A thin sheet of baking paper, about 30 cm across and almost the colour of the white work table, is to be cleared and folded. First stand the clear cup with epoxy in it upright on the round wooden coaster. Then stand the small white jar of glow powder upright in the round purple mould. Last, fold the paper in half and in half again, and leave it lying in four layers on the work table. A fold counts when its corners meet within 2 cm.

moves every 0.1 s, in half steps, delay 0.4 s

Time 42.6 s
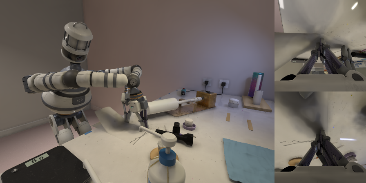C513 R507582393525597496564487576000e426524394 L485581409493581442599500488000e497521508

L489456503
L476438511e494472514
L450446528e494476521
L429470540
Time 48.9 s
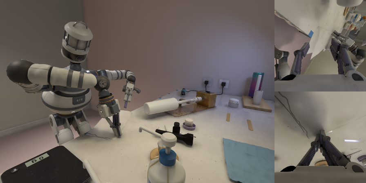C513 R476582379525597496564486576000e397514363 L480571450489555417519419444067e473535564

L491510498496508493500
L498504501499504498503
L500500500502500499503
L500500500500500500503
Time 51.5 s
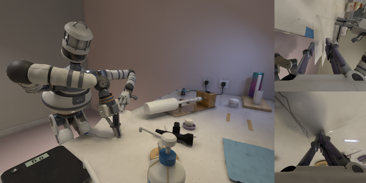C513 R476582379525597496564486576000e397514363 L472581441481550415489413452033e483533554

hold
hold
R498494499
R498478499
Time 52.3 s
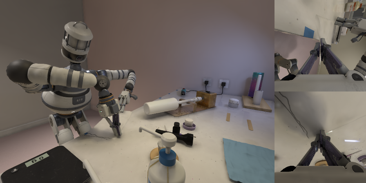C513 R475581379525597496564487576000e397514363 L472581440480550415489413452002e483533554

R505452427528504483500 L506470484506496498500
R498466430532506480500 L508454477508494498500e513480481
R481482449533506478500 L508434470508492498500e517474474
R463494474533506478500 L506420465510490499500
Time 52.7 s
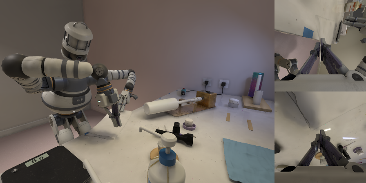C513 R476568375528596500564481575000e394509363 L472580440481550415489413451002e483533554

R448504501531506478500 L507408460514488498500
R435516522533506479500 L508404458516488497500
R432520539533506479500 L512400457520486498500
R435522549533506479500e397552485 L516400457525486499500
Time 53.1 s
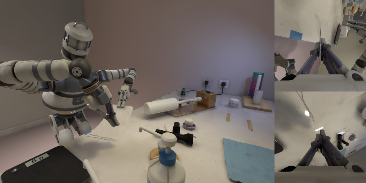C513 R474561363542589520562456565000e385515356 L474569435485555418490416446002e485529551

R444526557530504483500 L521402458529484498500e503424413
R452526556527502486500 L520406463530484497500e499436408
R468518547520502490500 L516414470531486499500e494444412
R481514533513500494500 L513426479531488499500e485448417
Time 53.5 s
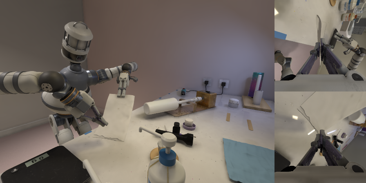C513 R461564368556575536556434550000e364522349 L476549427493566425495425435002e489515539

R493506517506500498500 L511432486533492498500e478450419
L510438493535496500500e476458415
L507444496534496500500e474464420
L508454498529496500500
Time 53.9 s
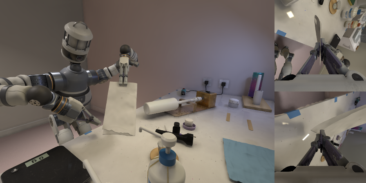C513 R453568377564562546550422537000e349530349 L479530420500581441502441419002e489501521

L504470501520498498500
L504482501513496500500
L504492501506484505500
L502498499502466512500
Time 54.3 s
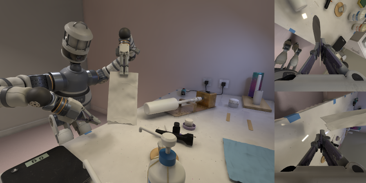C513 R452569379564562546550421536000e348531349 L481517419501592461505461408002e484492505

L502500499499442519500
L502500499499424523500e495492504
L500500500499412530500e502502499
L500502500499404532500
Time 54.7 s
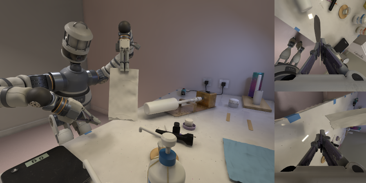C513 R452569379564562547550421536000e348531349 L481514419501595469513469406002e480488498

L500502500498396536500e500502500
L500498500498392536500e500500500
L500500500498390536500e504504499
R500500500 L502500499498390536500e502500499
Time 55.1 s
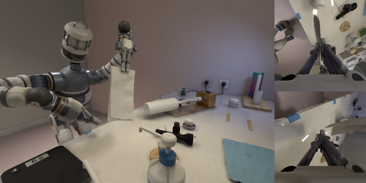C513 R452569379564562547550421536000e348531349 L481514419502595469565475428002e479487498

L500502500498392536500e499500502
L500500500499390538500e500502500
L500500500498392536500e500502500
L500500500498400534500e502502499
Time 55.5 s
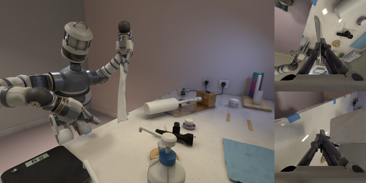C513 R452569379564562547550421536000e348531349 L481514419502595469600496494002e479487498

L500502500499406532500
L500500500499412530500e502500499
L500498500499422525500e504504499
L500500500499430523500
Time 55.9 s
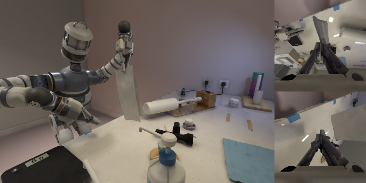C513 R452569379564562547550421536000e348531349 L481514419502595469574520564002e479487498

L500502500499446519500
L500500500498460513500
L500500500498478507500
hold
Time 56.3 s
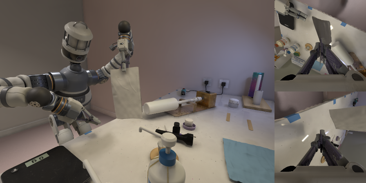C513 R452569379564562547550421536000e348531349 L481514419502595469521530593002e479487498

hold
hold
hold
L499510498
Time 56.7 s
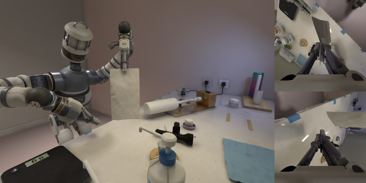C513 R452569379564562547550421536000e348531349 L481514419502595468495532595002e478486499

L501520496e510512497
L500528487498500501500
L501530481494500500500
L501526470487500500500
L502520464481500499500
L503518461479500500500
